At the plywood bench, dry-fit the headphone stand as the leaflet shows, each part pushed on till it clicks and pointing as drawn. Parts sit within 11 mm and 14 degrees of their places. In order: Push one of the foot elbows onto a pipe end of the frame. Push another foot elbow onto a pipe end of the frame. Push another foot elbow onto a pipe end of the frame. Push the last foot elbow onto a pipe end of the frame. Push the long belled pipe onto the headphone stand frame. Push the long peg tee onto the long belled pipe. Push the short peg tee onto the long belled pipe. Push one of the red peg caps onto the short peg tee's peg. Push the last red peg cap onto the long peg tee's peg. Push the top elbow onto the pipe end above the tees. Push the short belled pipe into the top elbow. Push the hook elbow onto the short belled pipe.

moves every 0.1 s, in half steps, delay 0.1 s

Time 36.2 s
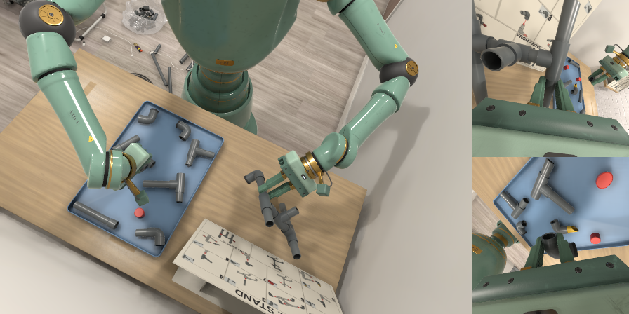C568 R464697323517589543434542438026e427623362 L541691302422550463438444555020e630656378

R577428555566536484500 L490498531466542495500
R577428555566538484500 L488500537464542495500
R575432551566538486500 L485504542467542497500
R575434551568538485500 L482504547467542497500
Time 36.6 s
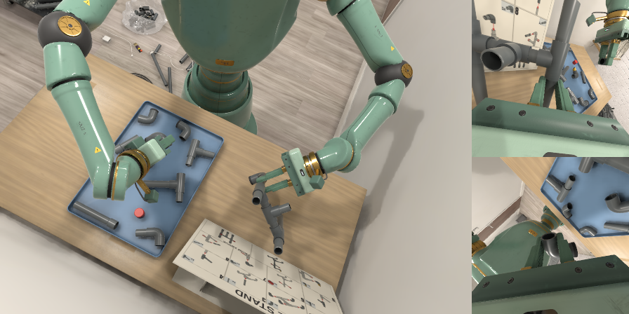C568 R482680335544554572430570490026e433628359 L538691309413545478461466586020e629661380

R572436550568538483500e466526512 L481506553466542495500
R570438548566538484500e457522518 L480506560466542495500
R567442547566538486500e451524521 L479510564467542497500
R565448543565538486500e450526523 L476510569467542497500
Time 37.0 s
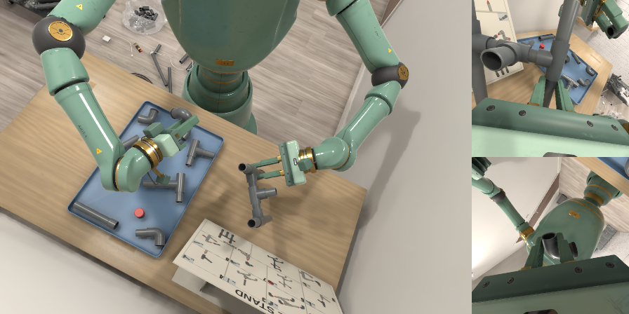C568 R496669344565517574440571536026e427632361 L535693319410544493486487598020e628662380

R559460536561536487500e454526524 L473514573466542495500
R551474528553532489500e464526522 L473512575469540497500
R540498514537522492500 L477510566475534497500
R531518501520512496500 L482508551481526498500
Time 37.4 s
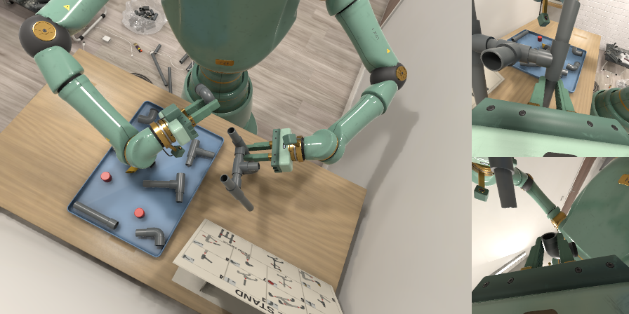C568 R510660353582479553462550578026e418638366 L529696336412547511520514597020e628664381

R522524495508506498500 L489504527489514498500
R511518496 L496502511
R504508499 L501498504498500500500
L500498502
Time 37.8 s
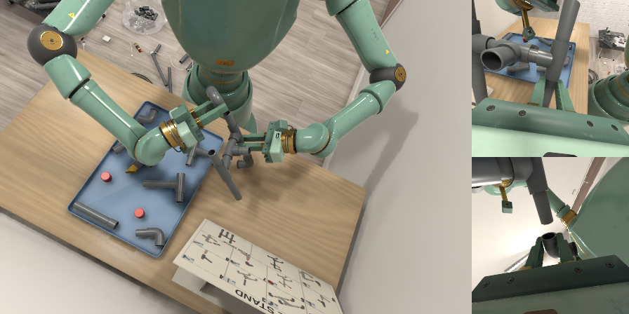C568 R513664352584475549466546582026e420642366 L527697341414549516528520594020e628664381

hold
R500500500
hold
R502500502
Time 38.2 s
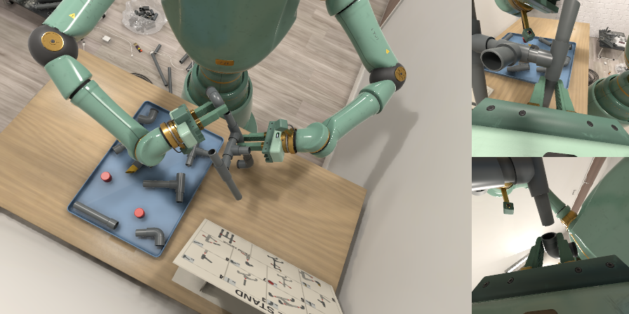C568 R513665351584475549466546582026e420642366 L527697341414548515528520594020e628664381

R507508505500502500500
R513516505502504498500
R511516504502504498500
R508510500
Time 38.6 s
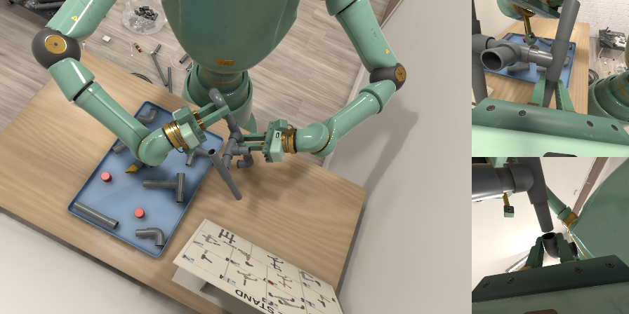C568 R515667352584474547468546583026e421644366 L527697341414549515528520594020e628664381

R506510499
R505510497
R505510497
R505512497
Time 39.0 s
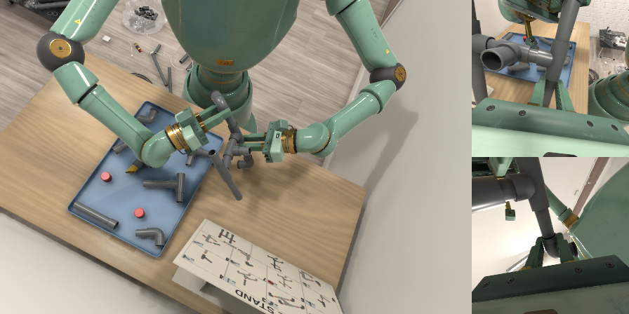C568 R516669351584473547468545583026e422646365 L527697341414549515528520594020e628664381

L497494503498502502500
R504508499
hold
hold
R500502500
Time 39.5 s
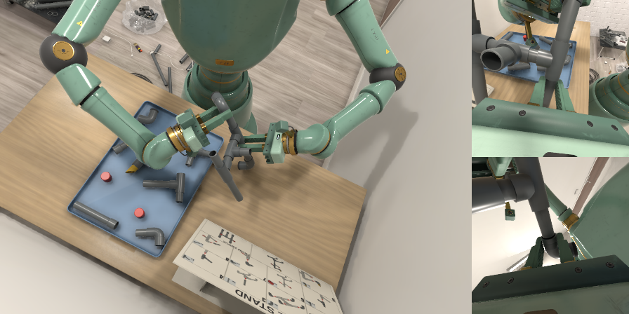C568 R517669351584472547468545583026e424647365 L528698341414549515528520594020e628664381

R497496503
R497494503
R497494503498500500500
R498496500498500500500
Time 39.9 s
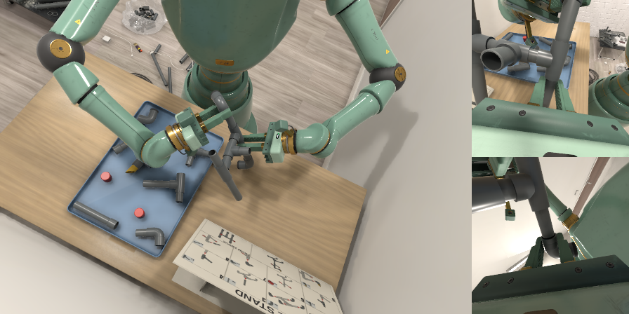C568 R516669351584473547468545583026e422646365 L527697341414548515528520594020e628664381

hold
hold
L500498502
hold
R498500502502502498500
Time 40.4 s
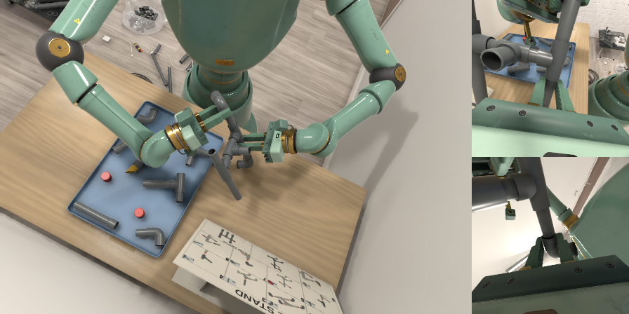C568 R516668351584474547468546583026e422645365 L527697341414548516529520594020e628664381

R498500500
R500504500502502498500
R503508497
R507512496
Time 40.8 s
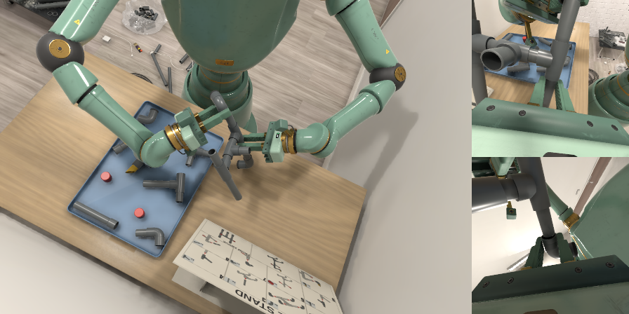C568 R516669351584471546470546584026e422647366 L527697341414549516528521594020e628664381

R507514496
R506514499
hold
hold
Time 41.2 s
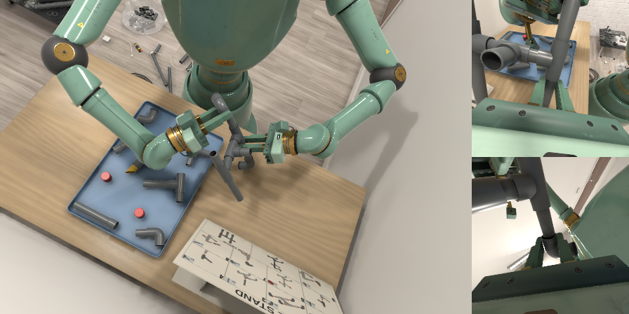C568 R516670351584470546470546584026e423648365 L528698341414549515528520594020e628664381

hold
R502502502
R501496504498500502500
R501496504
R501498504
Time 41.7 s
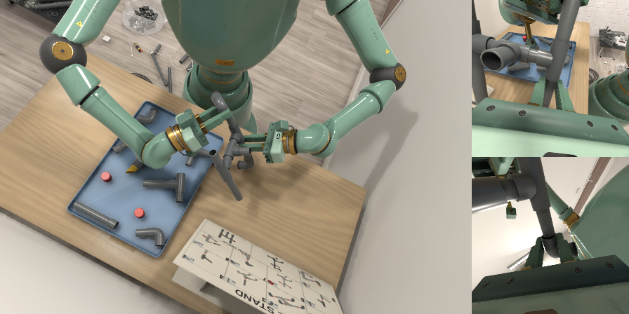C568 R516669351584471546470546583026e423648365 L527697341414548516528521594020e628664381

R502500502 L497494503500500502500
hold
hold
R505500503499502504500
R508500507497504507500e496484499
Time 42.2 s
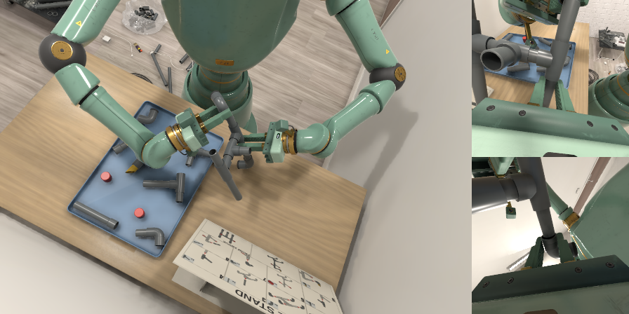C568 R516669351584471546470546583026e423647365 L527697341414548516529521594020e628664381

R509504504e502490498
R508510500e507504496
R509514496e511508496
R509516496
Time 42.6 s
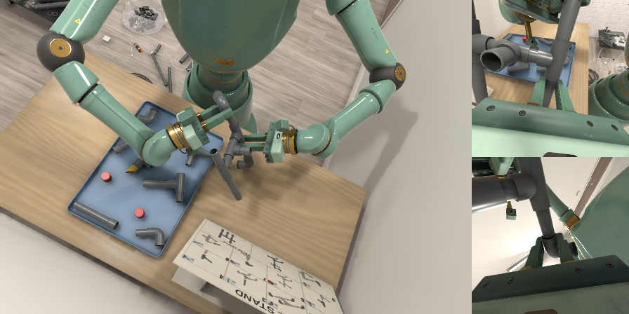C568 R517669351585473545470546584026e423646365 L528698341414548516529521594020e628664382

R508514498
hold
hold
R500506502
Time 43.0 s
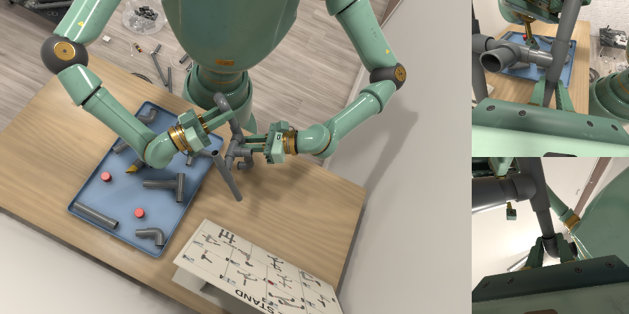C568 R518670351584472546470546584026e424647365 L528698341414549515528521594020e628664382

R497500503498502500500
R497500503498502500500
R497502503
hold
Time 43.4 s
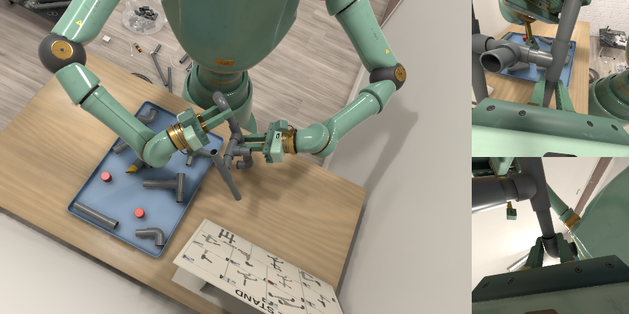C568 R517669351584472545470546584026e423647365 L527698341414549515529521594020e628664381

hold
hold
R497496505
R491488508497500503500
R482478510495498503500
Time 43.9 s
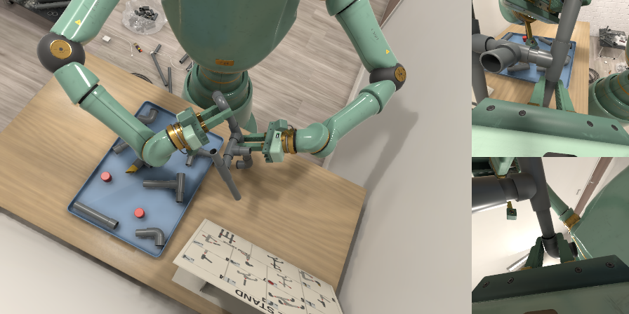C568 R517668352585473545470546584026e421645366 L527697341414548516529521594020e628664381

R473474508488494503500 L502500502
R456488497473484506500 L512494499500498500500
R442506486457474509500 L524488499
R431522476446468514500e523460483 L536484498502496500500
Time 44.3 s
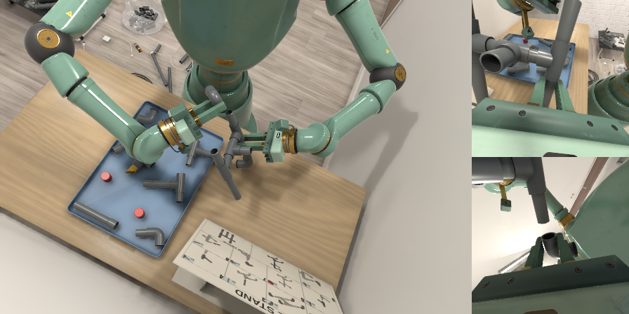C568 R511665353583480552465554577026e418641366 L528696341413548515528520594020e629664382

R426530471438464515500 L540482497502494500500
R423536467436462518500 L528486498
R421540464434462518500 L514492499
R422544460436462516500
